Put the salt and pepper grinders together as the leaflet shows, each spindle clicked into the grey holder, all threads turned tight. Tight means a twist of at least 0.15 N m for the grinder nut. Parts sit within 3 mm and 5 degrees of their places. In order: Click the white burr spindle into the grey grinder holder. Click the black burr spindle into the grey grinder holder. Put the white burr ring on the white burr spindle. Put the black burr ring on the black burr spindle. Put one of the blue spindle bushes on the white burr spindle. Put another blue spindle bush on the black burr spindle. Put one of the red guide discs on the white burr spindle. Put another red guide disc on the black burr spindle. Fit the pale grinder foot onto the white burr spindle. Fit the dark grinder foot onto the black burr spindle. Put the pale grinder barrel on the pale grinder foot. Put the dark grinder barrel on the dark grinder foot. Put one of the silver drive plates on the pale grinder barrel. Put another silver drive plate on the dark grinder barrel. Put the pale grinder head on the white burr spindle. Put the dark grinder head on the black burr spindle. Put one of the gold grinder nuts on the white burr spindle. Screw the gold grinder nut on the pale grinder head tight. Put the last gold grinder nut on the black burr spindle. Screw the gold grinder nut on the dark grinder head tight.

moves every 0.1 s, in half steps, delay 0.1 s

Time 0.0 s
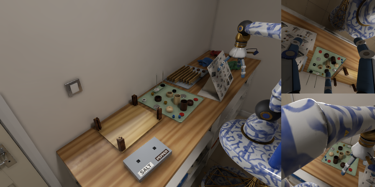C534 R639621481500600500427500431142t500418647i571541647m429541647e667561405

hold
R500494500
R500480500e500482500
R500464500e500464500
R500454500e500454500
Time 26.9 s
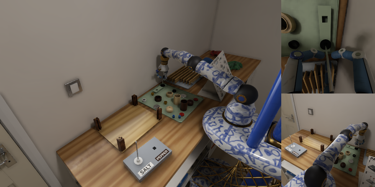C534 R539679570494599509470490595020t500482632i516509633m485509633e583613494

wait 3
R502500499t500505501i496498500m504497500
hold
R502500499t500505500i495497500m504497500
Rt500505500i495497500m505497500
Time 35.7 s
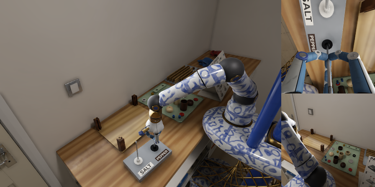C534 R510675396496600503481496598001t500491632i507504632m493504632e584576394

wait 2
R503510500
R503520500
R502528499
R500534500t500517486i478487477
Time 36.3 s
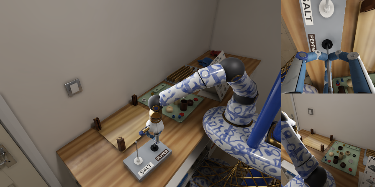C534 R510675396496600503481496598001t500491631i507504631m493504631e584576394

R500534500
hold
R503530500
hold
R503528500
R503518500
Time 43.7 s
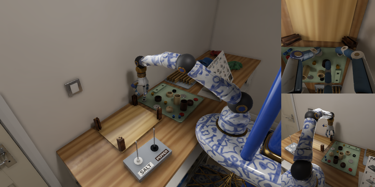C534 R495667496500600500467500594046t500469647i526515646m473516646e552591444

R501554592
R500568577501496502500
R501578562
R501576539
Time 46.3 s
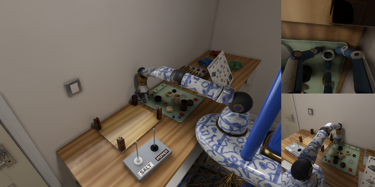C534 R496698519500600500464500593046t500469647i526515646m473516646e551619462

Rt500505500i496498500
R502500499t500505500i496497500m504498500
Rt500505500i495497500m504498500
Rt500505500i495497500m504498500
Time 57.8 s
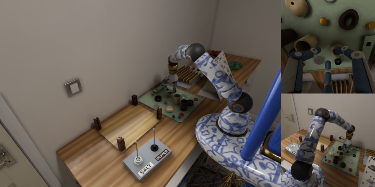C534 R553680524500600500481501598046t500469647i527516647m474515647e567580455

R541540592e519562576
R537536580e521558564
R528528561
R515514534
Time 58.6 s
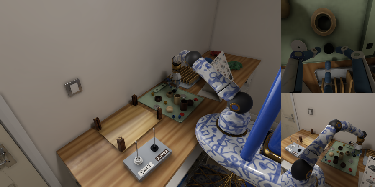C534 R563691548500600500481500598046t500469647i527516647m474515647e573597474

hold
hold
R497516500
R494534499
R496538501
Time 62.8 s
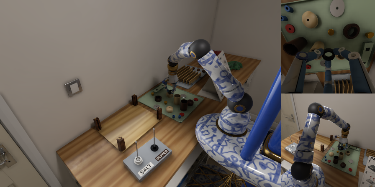C534 R548673505499600500481499598029t500479647i520512647m481511647e570569439

R464462402
R464462402
R464462402e527470433
R464464402
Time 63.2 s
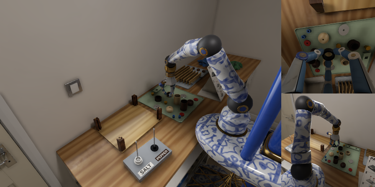C534 R541666487500600500481500598029t500479647i520512647m481511647e574563428

R464464402
R466464401
R466464401
R464464402
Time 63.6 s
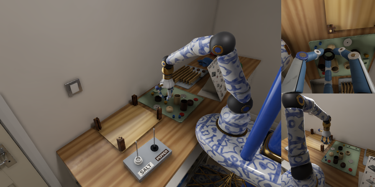C534 R534658464500600500481500598029t500479647i520512647m481511647e584556415

R463466400
R465470399
R465474399
R465478399
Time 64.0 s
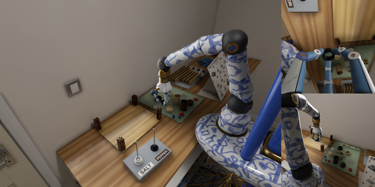C534 R526651443500600500481500598029t500479647i520512647m481511647e591554409

R464482397
R464486397
R464488397e492506466
R464492397e489510461
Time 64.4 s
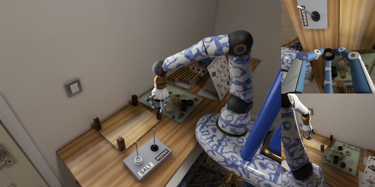C534 R519648422500600500481500598029t500479647i520512647m481511647e591554403

R464496397e484512462
R466500401e483514463
R471502417
R478504434
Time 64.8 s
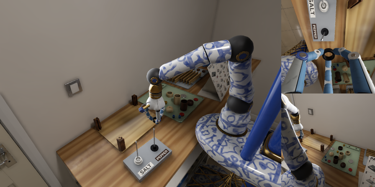C534 R513648403501600500481500598029t500479647i520512647m481511647e588556397

R488502464t499512494i486491493m515490492
R496500488t499510496i489493495m513492494
hold
hold
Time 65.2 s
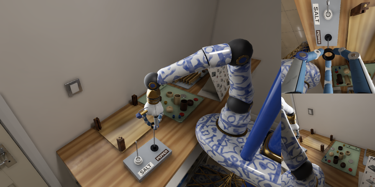C534 R510648397500600500481501598029t500479647i520512647m481511647e586558393

hold
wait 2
R499530498
R500560497504500502500
R499572496515500504500
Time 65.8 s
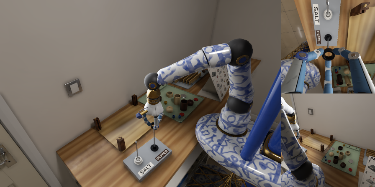C534 R510650397500600499481501598029t500479647i520512647m481511647e585559393

R502568493526500505500t499512495i487492494m514491493
R502564493535500507500t499514494i485491493m516490492
R502560493536500508500t499515494i484490492m517489491
R502560493536500508500
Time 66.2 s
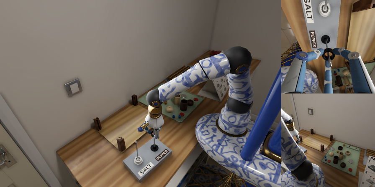C534 R510665396497599516482484597029t500479647i520512647m481511647e582563384

R501558492536500508500
R500560493530498507500
R501558494524498505500
R502552499
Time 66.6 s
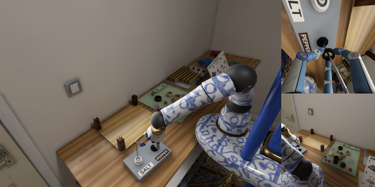C534 R510679395492591541483458589029t500479647i520512647m481511647e580576366

R502544499
R502526499t499513494i486491493m516490492
Rt499514494i484490492m517489491
Rt499510496i489493495m513492494
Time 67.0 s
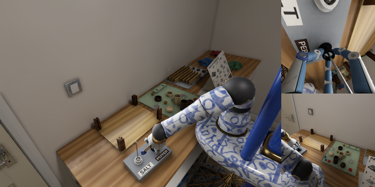C534 R510687395492589544483455588029t500479647i520512647m481511647e578580363

Rt499511496
Rt499508497i492495497m510494496
Rt500503499i497498499m503498499
Rt500499500i500501500m499500500
Ri501500500m499500500
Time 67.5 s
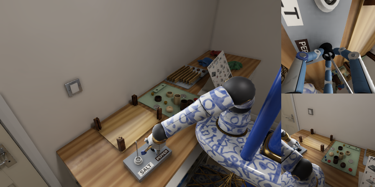C534 R510687395491590544483455588030t500479647i521512647m481512647e578579363

Rt500498500i501501500m499501500
Rt500498499i502501499m498501499
Rt500494499i504503499m495503499
Rt500493499
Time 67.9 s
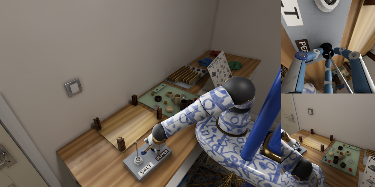C534 R510687395491590544483455588034t500476647i522513647m479513647e578579363

Rt500495500i503502500
hold
Ri501500500
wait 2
R498464501497502500500t500505500i496497500m504497500e513482508
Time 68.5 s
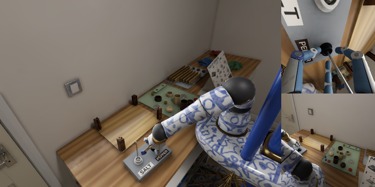C534 R510687395491590544483455588045t500470647i526515647m474515646e578579363

R498426501492502499500
R501400502480500497500t500505500
R500392503471500494500t500505500i496498500m504498500
R499388506464500492500t500501500i499500500m501500500
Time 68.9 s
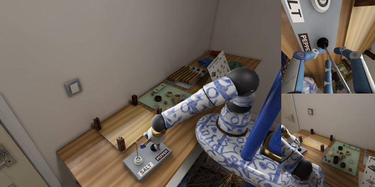C534 R510671394493593535482464592035t500475647i522513647m478513646e584567374

R501390512462500493500t500509496i488493495m512493495
R510396527464500492500t500502500i498499500m501499500
R522406546468500491500t500506498i492495497m507496497
R536430568476498495500t500513495i485491492m515491492
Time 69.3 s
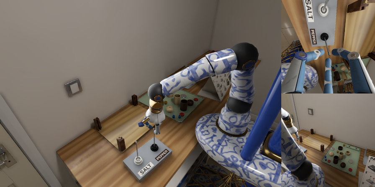C534 R511652397497599513481487597021t500481645i516509644m485509644e588559389

R546456585485498496500t500501500i498499500m502499500
R552482596492498496500t500495503i506504504m494503504
R553500598498498497500t500490504i511507506
R552514596502496499500m493504503
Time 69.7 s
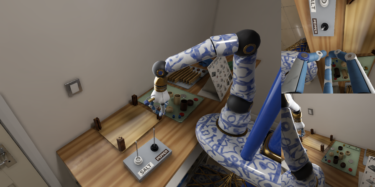C534 R522641416500600500479500598018t500482646i514508645m486508645e598552406

R552522596
R550530595502496499500
R552538593
R550544590502498499500e493502508
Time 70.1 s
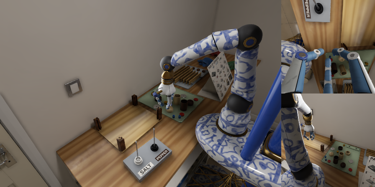C534 R532647435500600500476500597027t500479646i518511647m482510646e602550412

R547550587502498499500e478506501
R544558582502496499500e463510500
R543566578e448514504
R538578569500498500500
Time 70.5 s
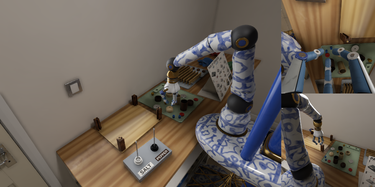C534 R542658453500600500474500597027t500479646i518511647m482510646e594552412

R533588558500498500500
R523598545
R517600532503498500500
R512588519
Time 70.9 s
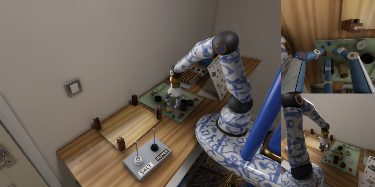C534 R547675463500600499474501596027t500479646i518511647m482510646e582557416

R506568508
R503538500
R502514499
hold
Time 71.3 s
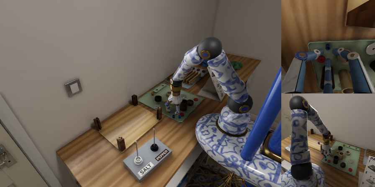C534 R549689466500600500473500596027t500479646i518511647m482510646e572563422

hold
hold
hold
hold
R499520498
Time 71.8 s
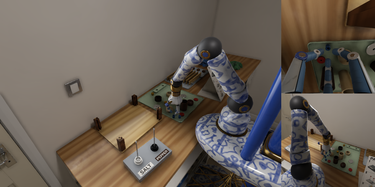C534 R549689466500600500473500596027t500479646i518511647m482510646e572563422

R499542498e470524513
R498546501
R500534500
R501518502
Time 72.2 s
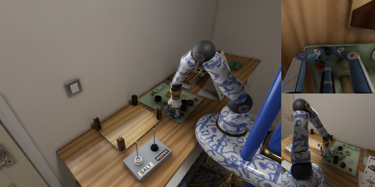C534 R548697466500600500473500596027t500479646i518511647m482510646e567567424

hold
R500500500
hold
hold
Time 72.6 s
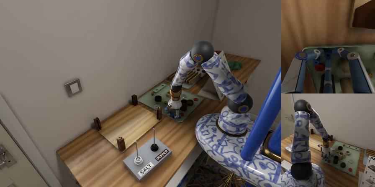C534 R548698466500600500473500596027t500479646i518511647m482510646e566568425

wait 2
R500498500t500504500i496497500m504498500
R500496500
Rt500504500i496497500m504498500
Rt500504500i495497500m504498500
Rt500504500i495497500m504498500
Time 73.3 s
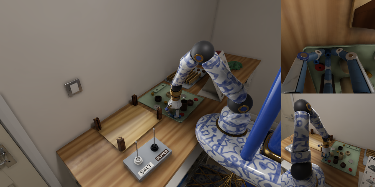C534 R548698466500600500473500596019t500482646i515509647m485509647e567568425

Rt500499500i499500500m504498500
Rt500499500i500500499m504497500
Rm504497500
Rm505497500
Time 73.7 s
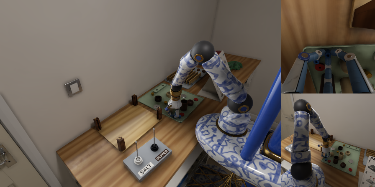C534 R548698466500600500473500596015t500482647i513508647m489507647e567568425

Rt500503499i497498499m503499499
Rt500507497i491495496m507496495
Rt500508496i489494495m508495494
Rt500509496i489493494m509494494
